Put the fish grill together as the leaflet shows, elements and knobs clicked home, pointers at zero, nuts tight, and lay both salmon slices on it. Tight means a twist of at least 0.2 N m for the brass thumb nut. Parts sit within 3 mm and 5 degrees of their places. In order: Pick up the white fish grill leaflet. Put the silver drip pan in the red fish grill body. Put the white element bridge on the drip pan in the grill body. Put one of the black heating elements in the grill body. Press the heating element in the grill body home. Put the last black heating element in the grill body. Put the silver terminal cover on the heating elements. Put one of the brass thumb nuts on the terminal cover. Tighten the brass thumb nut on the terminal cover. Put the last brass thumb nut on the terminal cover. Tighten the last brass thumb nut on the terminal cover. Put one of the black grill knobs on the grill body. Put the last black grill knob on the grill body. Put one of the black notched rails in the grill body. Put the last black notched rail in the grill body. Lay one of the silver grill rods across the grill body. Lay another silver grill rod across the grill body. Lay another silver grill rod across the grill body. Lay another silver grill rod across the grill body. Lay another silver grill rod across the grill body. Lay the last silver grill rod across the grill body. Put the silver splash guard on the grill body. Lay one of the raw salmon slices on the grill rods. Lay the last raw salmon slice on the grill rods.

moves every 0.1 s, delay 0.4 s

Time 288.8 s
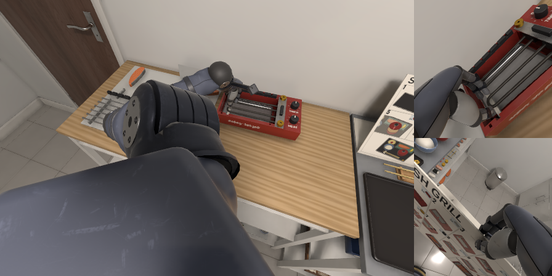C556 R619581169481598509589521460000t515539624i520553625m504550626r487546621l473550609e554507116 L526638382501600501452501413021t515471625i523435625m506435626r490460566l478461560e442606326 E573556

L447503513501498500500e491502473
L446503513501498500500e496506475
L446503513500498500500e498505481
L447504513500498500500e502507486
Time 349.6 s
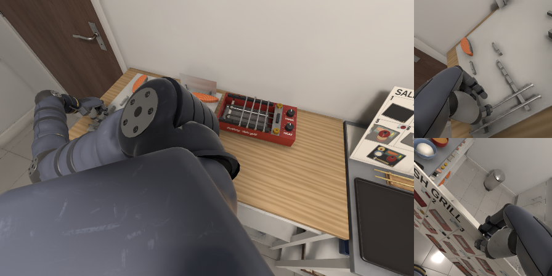C556 R619582169481598509589521460000t515539625i522554625m505550626r488546621l473550609e553507116 L391658378500600500466500406004t515467625i515439626m506457574r490460566l478461560e421598291 E573556

L500512499t500495500i501506500
L500506499t500494500
L500503500t500494500i501507500
Lt500495500i501506499
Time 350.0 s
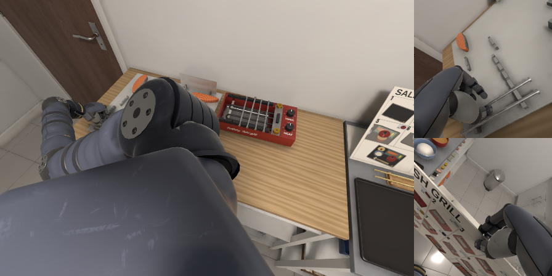C556 R619581169481598509589521460000t515539625i522554625m505550626r488546621l473550609e554507116 L391668378500600500466500406004t515467625i515439626m506457574r490460566l478461560e424601295 E573556

Lt500497499
Lt500493497i501509496m501500498r500499498l501500498
Lt501492497m501500497r500500497
Lt501490497i502510497m500500497l501500497
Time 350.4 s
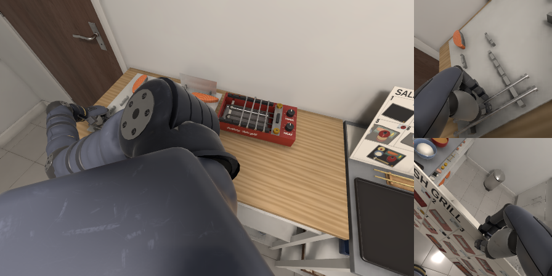C556 R619581169481598509589521460000t515539625i522554625m505550626r488546621l473550609e553507116 L391670378500600500466500406000t515462625i516444627m506457574r490460566l478461560e425602295 E573556

Lm500500497r500500497
Lm500500497r500500497l501500497
L499496500
L499491500m500500497r500499497l500500498
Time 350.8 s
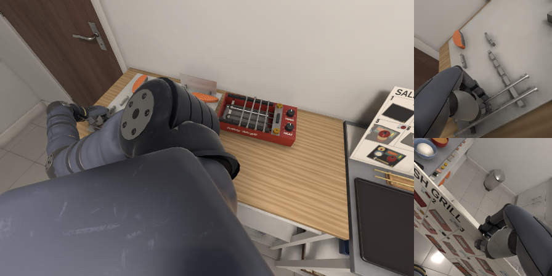C556 R619581169481598508589521460000t515539625i522554625m505550626r488546621l473550609e554507116 L391670378500600500466500406000t515462625i516446626m507457572r490460563l479461558e425602295 E573556

L500486500
L502481500500499500500m500500497l500499498
L511476501500496500500
L524475502500493499500m500499498r500499499e501503477
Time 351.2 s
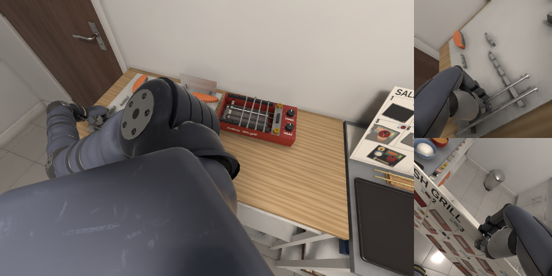C556 R619581169481598509589521460000t515539625i522554625m505550626r488546621l473550609e553507116 L391670378500600500466500406000t515461625i517445626m506457569r490460561l479461555e425602295 E573556

L537483504500488500500e509513476
L547491505500485500500e513518477
L553495506500484499500e515518481
L553496506500483499500e516518488
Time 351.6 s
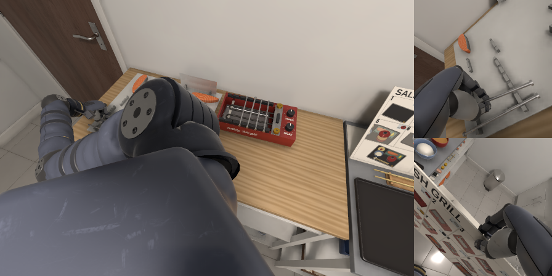C556 R619581169481598508589521460000t515539625i522554625m505550626r488546621l473550609e554507116 L393661378500600500468500405000t515461625i517446626m506457565r490459558l479460553e423600290 E573556

L552497506500483500500e520521494
L552497506500483500500e519520499
L552496506500483499500t503491498r500499499l500499499e521520505
L551497506499483499500e527524510
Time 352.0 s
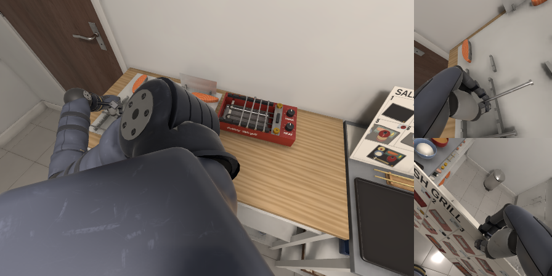C556 R619581169481598508589521460000t515539625i522554625m505550626r488546621l473550609e553507116 L412656380500600500489500401000t515461625i517446626m506456564r490458558l479460553e428606280 E573556

L551497506499483500500
L552496506500484500500
L552496506500484500500
L551496506500483500500
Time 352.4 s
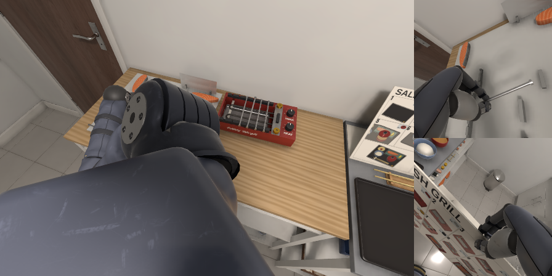C556 R619581169481598508589521460000t515539625i522554625m505550626r488546621l473550609e553507116 L436654383500600500515500401000t515461625i517446626m506456564r490458558l479459553e437615279 E573556

L551496506500483500500
L551496506499484500500
L551496506499484501500
L551496506499483501500
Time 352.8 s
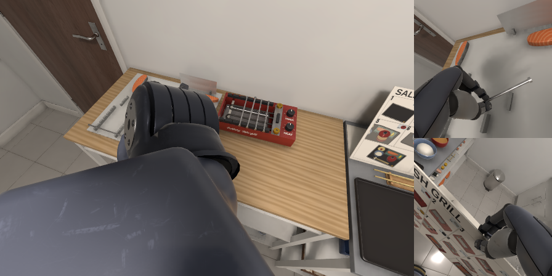C556 R619581169481598508589521460000t515539625i522554625m505550626r488546621l473550609e553507116 L459653385501600500539500408000t516461625i517446626m506456564r490458557l478459552e452626286 E573556

L551496506500483500500e545503525
L552496506500484500500e545499524
L551496506500484500500e553496521
L551496506500484500500
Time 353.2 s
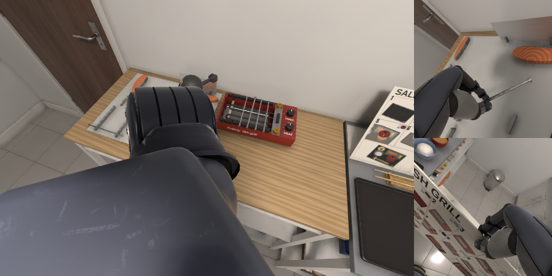C556 R619581169481598508589521460000t515539625i522554625m505550626r488546621l473550609e553507116 L482651387500600500561500421000t516461625i517446626m506456564r490458557l478459552e472633297 E573556

L552496505499484500500
L551497505499484500500
L550499506500484500500
L545503505500485500500
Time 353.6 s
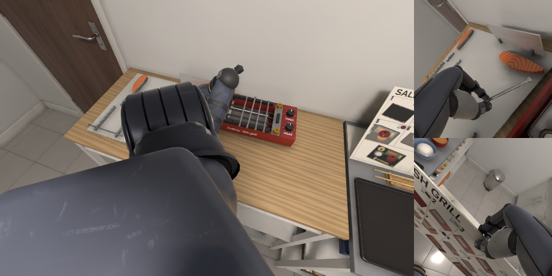C556 R619581169481598509589521460000t515539625i522554625m505550626r488546621l473550609e553507116 L505649390500600501580500439000t516461625i517446626m506456564r490458557l478459552e494633307 E573556

L529510503500491499500
L513516501500496499500
L503512500
hold
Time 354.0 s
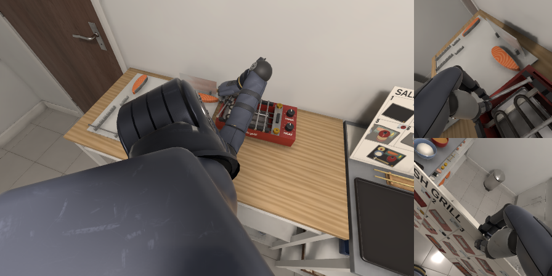C556 R619581169481598509589521460000t515539625i522554625m505550626r488546621l473550609e553507116 L527648392500600500592500461000t516461625i517446626m506456564r490458557l478459552e516626315 E573556

hold
L500500500
hold
L500500500500499500500
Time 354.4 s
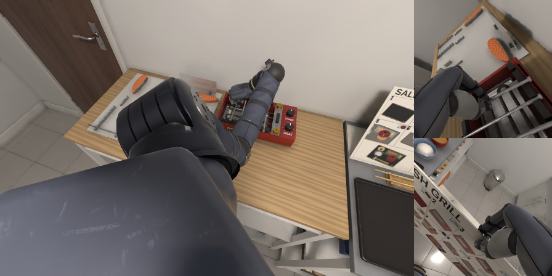C556 R619581169481598509589521460000t515539625i522554625m505550626r488546621l473550609e553507116 L536653393500600500595500470000t516461625i517446626m506456564r490458557l478459552e523623316 E573556

L499501500500498500500
L499501500500497500500
L500501499500497500500
L500501499500497500500
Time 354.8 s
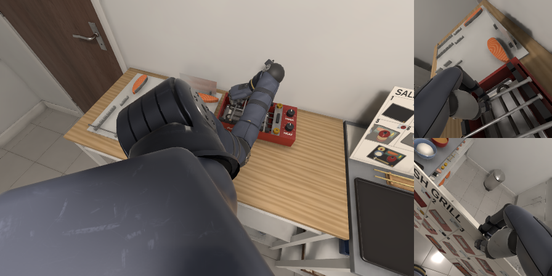C556 R619581169481598509589521460000t515539625i522554625m505550626r488546621l473550609e553507116 L536653393500600500595500470000t516461625i517446626m506456564r490458557l478459552e523623316 E573556

L499502499500497500500
L499502499500498500500
L500501499500498500500
L500502500500498500500
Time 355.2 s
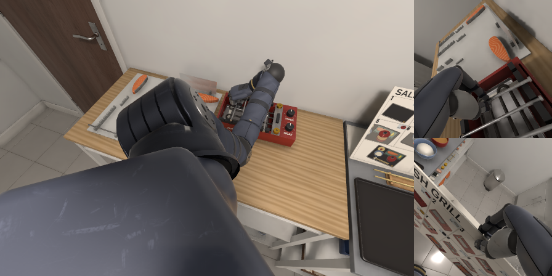C556 R619581169481598509589521460000t515539625i522554625m505550626r488546621l473550609e553507116 L536654393500600500596500474000t516461625i517446626m506456564r490458557l478459552e524623316 E573556

L500505500500498500500
L500506500t503491497
L500506500
hold
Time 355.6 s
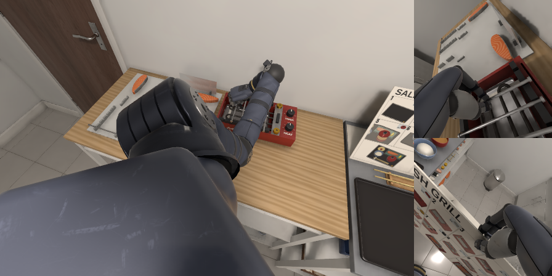C556 R619581169481598509589521460000t515539625i522554625m505550626r488546621l473550609e553507116 L536655393500600500597500477000t516461625i517446626m506456564r490458557l478459552e525622316 E573556

L499501500
hold
hold
Lt502493498i500507498
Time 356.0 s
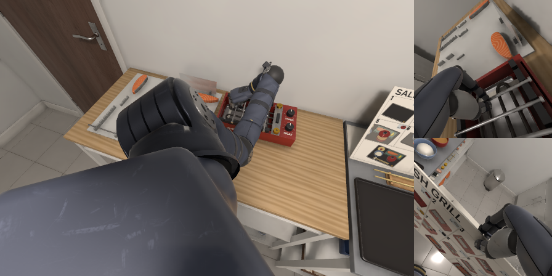C556 R619581169481598509589521460000t515539625i522554625m505550626r488546621l473550609e553507116 L536657393500600500598500479000t516461625i517446626m506456564r490458557l478459552e525622316 E573556

L500499500t501498499i500502499
Lt500501500i500499500
Lt500502500i500498500
Lt500503500i500497500
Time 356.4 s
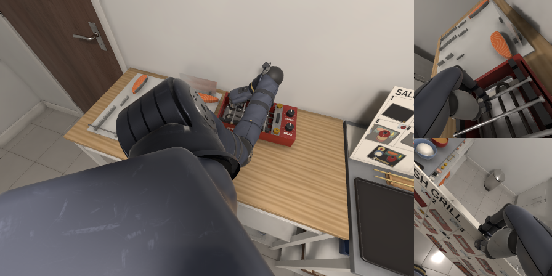C556 R619581169481598509589521460000t515539625i522554625m505550626r488546621l473550609e553507116 L536657393500600500598500479000t516461625i517445626m506456564r490458557l478459552e525622316 E573556

Lt500504500i500496500
Lt500505499i499494499m500501504r500500503l500500502
Lt500503499i499496499m500500504r500501504l500500503
Lt499501500i499498500m500500504l500501503
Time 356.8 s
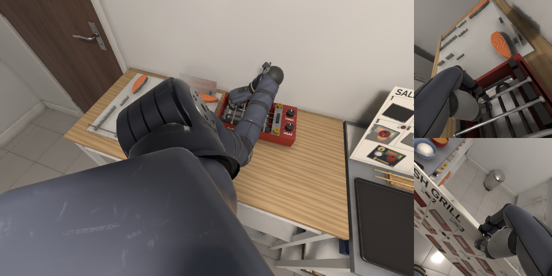C556 R619581169481598509589521460000t515539625i522554625m505550626r488546621l473550609e553507116 L536657393500600500598500479000t516463625i517444627m506456564r490458557l478459552e525622316 E573556

Li499500500m500500502l500501502
Lm500500502r500502504l501502504
Lm500500502
Lm500500502
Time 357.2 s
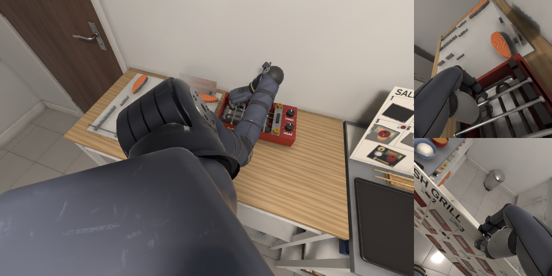C556 R619581169481598509589521460000t515539625i522554625m505550626r488546621l473550609e553507116 L536657393500600500598500479005t516468624i516439626m506456567r490458559l478459554e525622316 E573556

L500499500m500500502r500500502l500500502
L499496500m500500502l500500501
L498491500m500500502
L493487500500502500500m500500502
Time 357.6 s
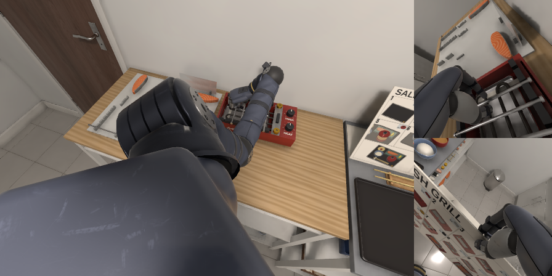C556 R619581169481598509589521460000t515539625i522554625m505550626r488546621l473550609e553507116 L536657393500600500598500479005t515468625i515439626m507456570r490460564l479461558e525622316 E573556

L486486500500505500500
L473492501500509500500
L460498501500513500500e464516493
L451501501500516500500e454518490
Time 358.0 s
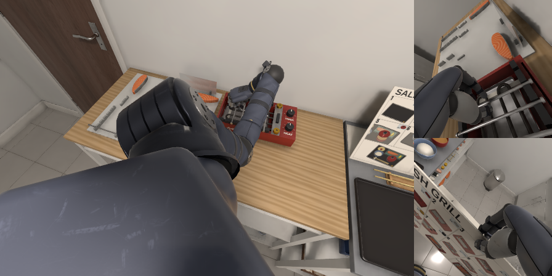C556 R619581169481598509589521460000t515539625i522554625m505550626r488546621l473550609e553507116 L536655393500600500598500479005t515468625i515439626m507456573r490460566l479461560e525622316 E573556

L447502500500517500500
L445503499500517500500
L446503498500517500500
L446503497500518500500
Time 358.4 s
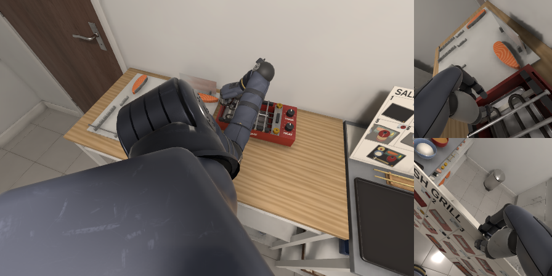C556 R619582169481598509589521460000t515539625i522554625m505550626r488546621l473550609e553507116 L522652393500600500593500463005t515468625i515439626m507456574r490460566l479461560e509629313 E573556

L446503496500518500500e449503480
L446503495500517500500e449499479
L446502495500517500500
L447502495500518500500
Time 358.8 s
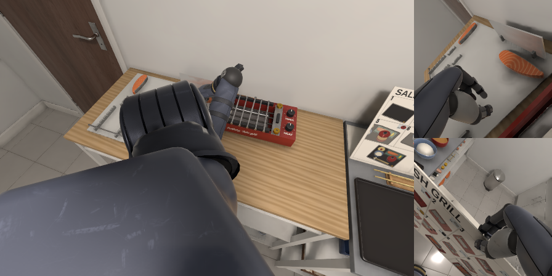C556 R619581169481598509589521460000t515539625i522554625m505550626r488546621l473550609e554507116 L501653393500600500582500443005t515468625i515439626m507456574r490460566l479461560e494633307 E573556

L447503494501518500500
L447503492501517500500
L447503491500517500500
L446503491500518500500
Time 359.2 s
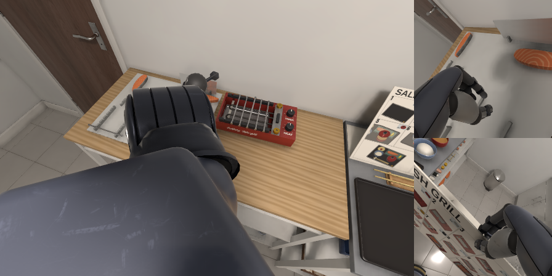C556 R619581169481598509589521460000t515539625i522554625m505550626r488546621l473550609e554507116 L477654391500600499563499423005t515468625i515439626m507456574r490460566l479461560e472633298 E573556

L447503491500518499500
L447503489500517499500
L447503489501517500500
L448503488501518500500
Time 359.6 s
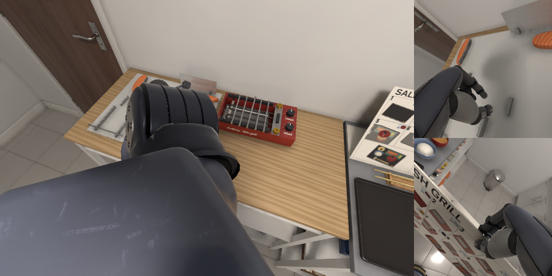C556 R619581169481598509589521460000t515539625i522554625m505550626r488546621l473550609e553507116 L453655387500600500540500408005t515468625i515439626m507456574r490460566l479461560e453627288 E573556

L448503487500518499500
L448503487500517499500
L448502487500517500500e484480505
L449502487500518500500e493492513
